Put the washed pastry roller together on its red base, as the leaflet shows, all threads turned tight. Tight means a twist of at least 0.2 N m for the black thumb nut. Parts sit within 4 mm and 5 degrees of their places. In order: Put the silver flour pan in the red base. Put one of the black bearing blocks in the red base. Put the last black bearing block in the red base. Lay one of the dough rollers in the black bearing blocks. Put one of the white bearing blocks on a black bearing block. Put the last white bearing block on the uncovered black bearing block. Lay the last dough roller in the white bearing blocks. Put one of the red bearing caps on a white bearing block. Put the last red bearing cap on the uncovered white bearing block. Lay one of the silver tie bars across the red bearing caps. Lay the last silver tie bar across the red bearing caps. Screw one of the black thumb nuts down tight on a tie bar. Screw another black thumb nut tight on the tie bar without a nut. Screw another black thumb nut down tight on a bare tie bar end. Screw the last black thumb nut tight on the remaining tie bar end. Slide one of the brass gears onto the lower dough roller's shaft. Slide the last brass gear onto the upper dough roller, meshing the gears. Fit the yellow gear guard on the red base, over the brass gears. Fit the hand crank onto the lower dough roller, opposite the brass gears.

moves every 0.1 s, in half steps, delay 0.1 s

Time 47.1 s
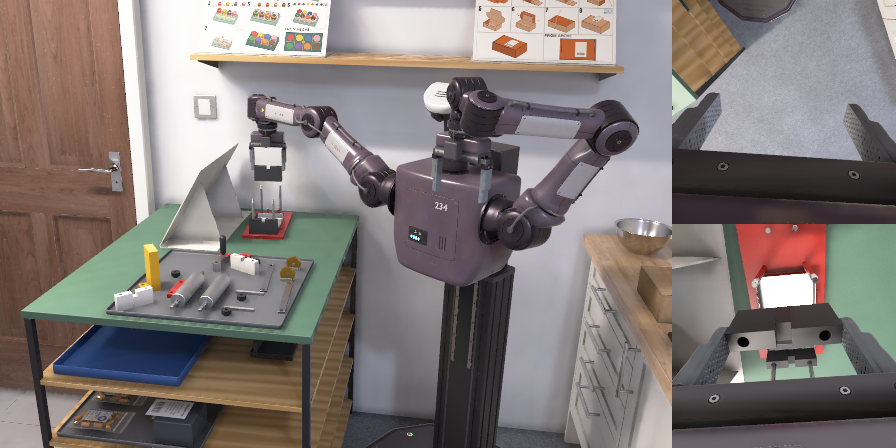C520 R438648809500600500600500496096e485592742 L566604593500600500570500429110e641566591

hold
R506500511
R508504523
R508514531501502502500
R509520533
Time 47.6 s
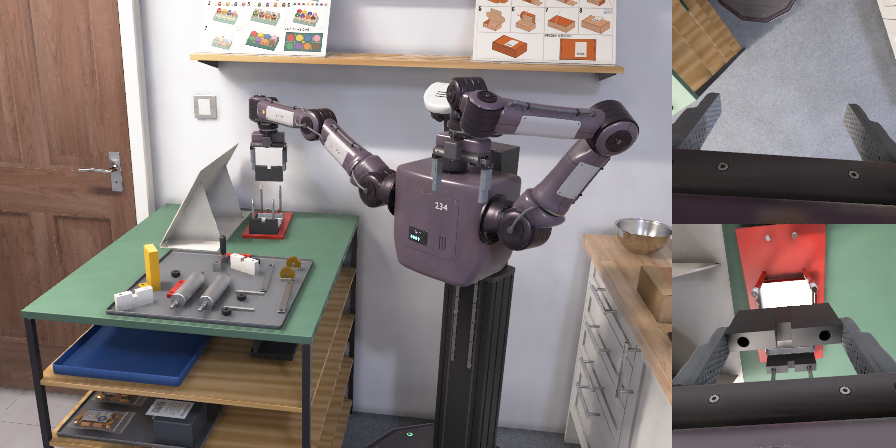C520 R438649813500600500600500496096e484595743 L566604593500600500570500429110e641566591

R507520521
R504520507
R504516499
R504512499
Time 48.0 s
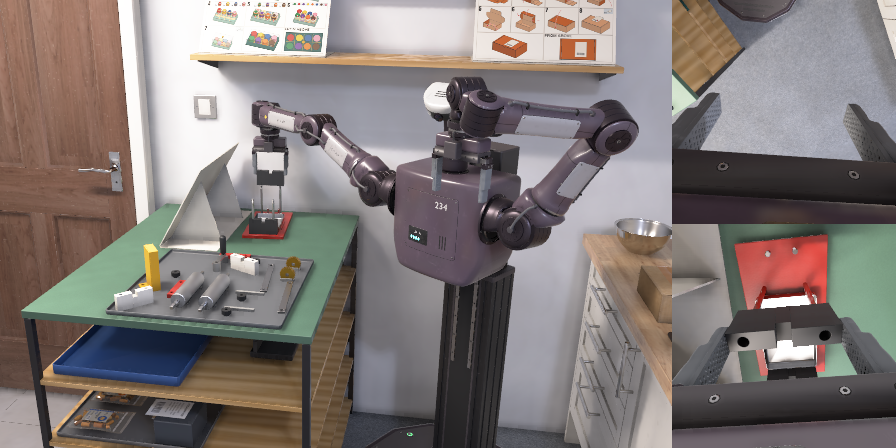C520 R439654816500600500600500496096e484599746 L566604593500600500570500429110e641566591

hold
hold
hold
R504498499
hold
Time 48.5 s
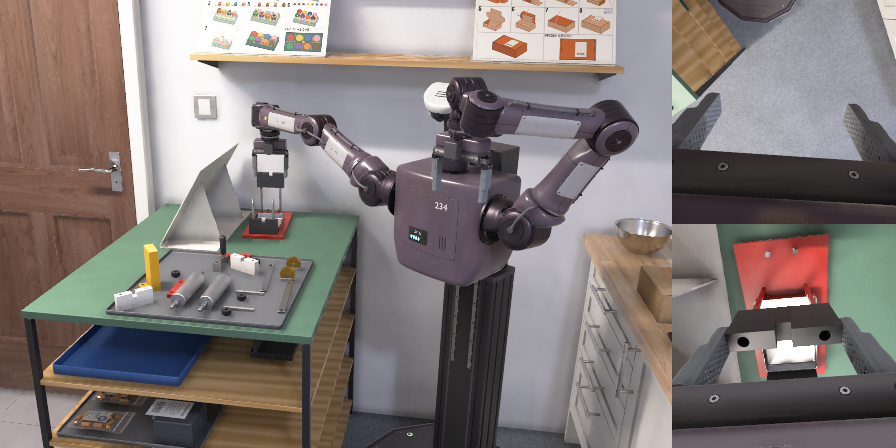C520 R439656817500600500600500496096e484600746 L566604593500600500570500429110e641566591

R502498499
R502504499
R504510501
R504512501
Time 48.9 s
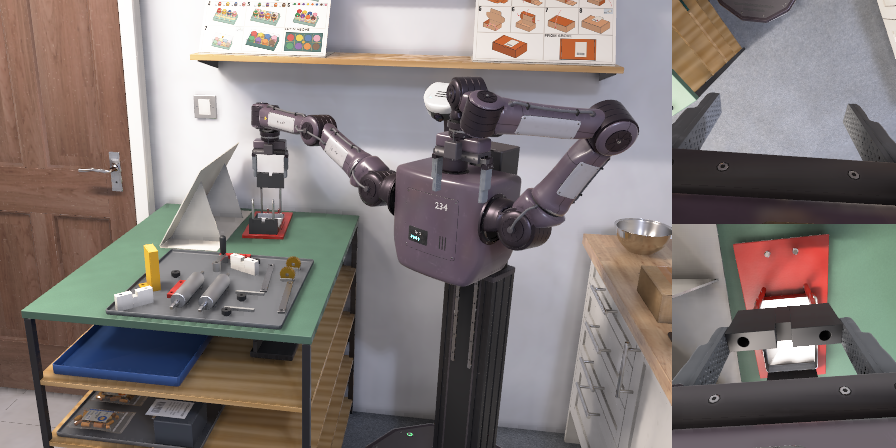C520 R439656816500600500600500496096e484600747 L566604593500600500570500429110e641566591

R504508501
R504506499
hold
hold
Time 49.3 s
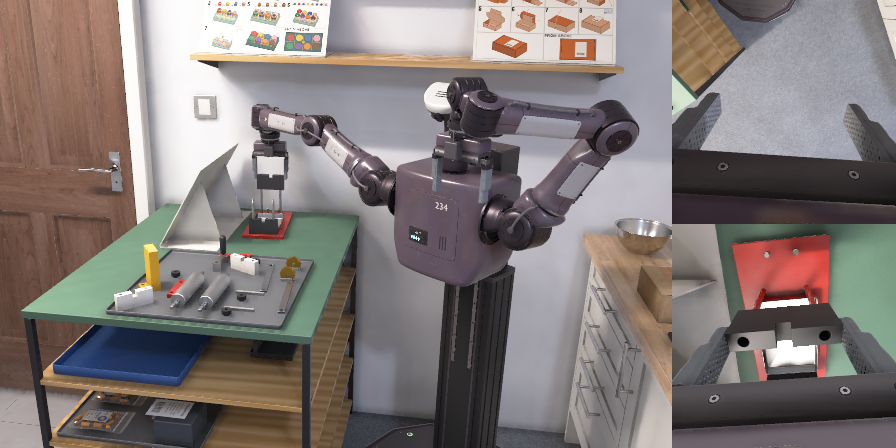C520 R439658816499600500600501496096e485600747 L566604593500600500570500429110e641566591

R502506499503500497500
R501504497506500494500
R502504499506500500500
R504504499504500507500
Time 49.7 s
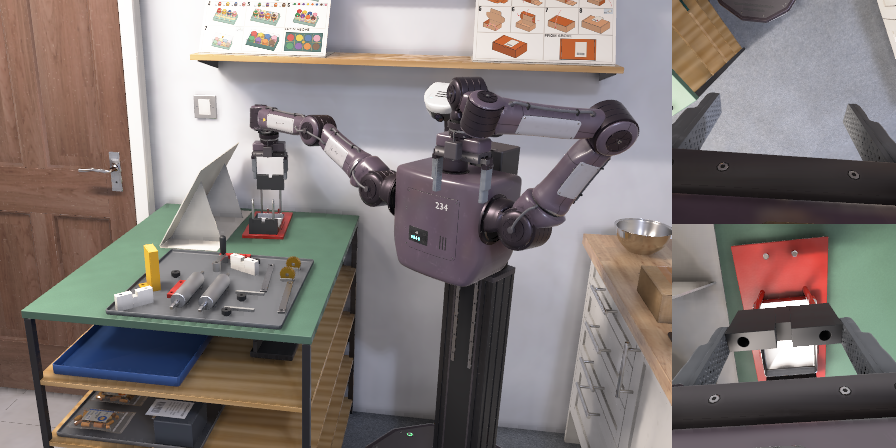C520 R438658816502600503600498496096e484600746 L566604593500600500570500429110e641566591

R507504502499500509500
R508506504492500509500
R504508505489500504500
R501508504489500499500
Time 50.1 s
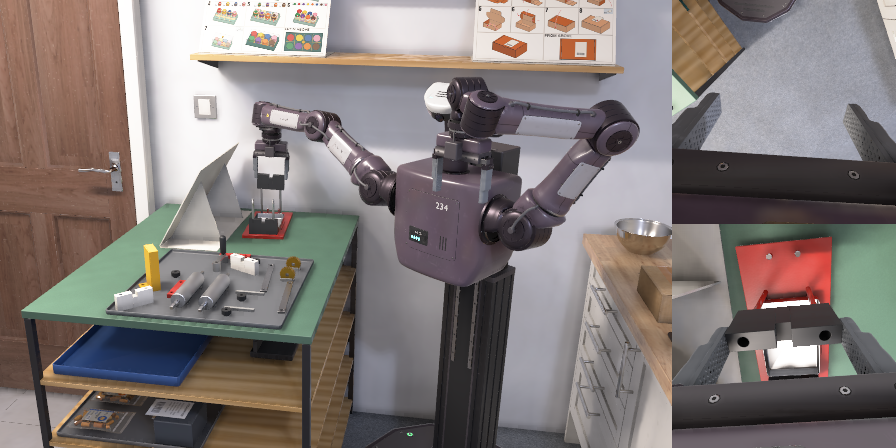C520 R439657816496600502600504496096e488597748 L566604593500600500570500429110e641566591

R499502504494500496500
R501494502499500492500
R500492500503500491500e478524492
R500496500506500492500
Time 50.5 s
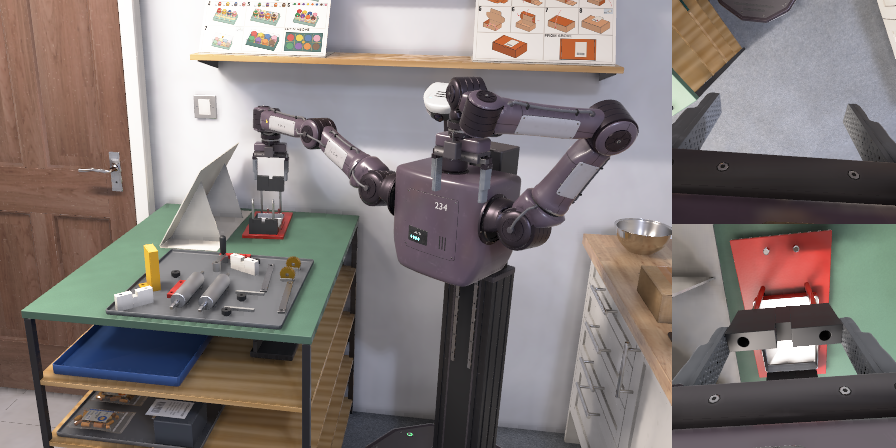C520 R439659817500600496600500496096e484603748 L566604593500600500570500429110e641566591

R502498499506500500500
R506500500505500509500
hold
hold
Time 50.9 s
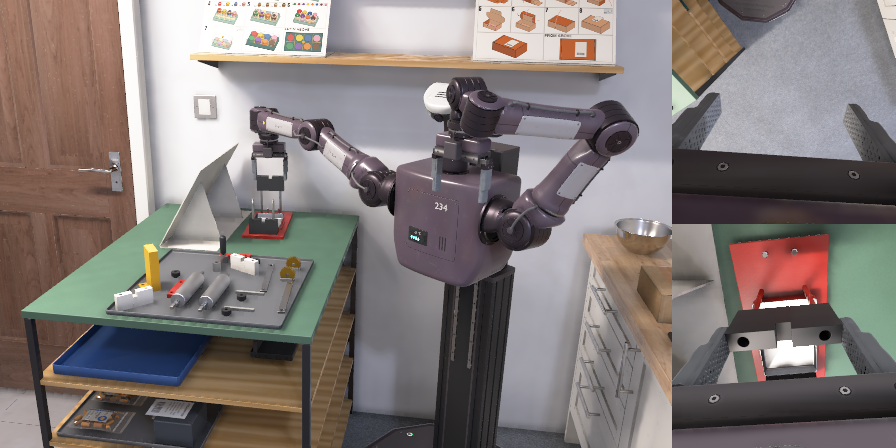C520 R439659816500600500600500496096e483602747 L566604593500600500570500429110e641566591

hold
hold
R502508499
R502520499
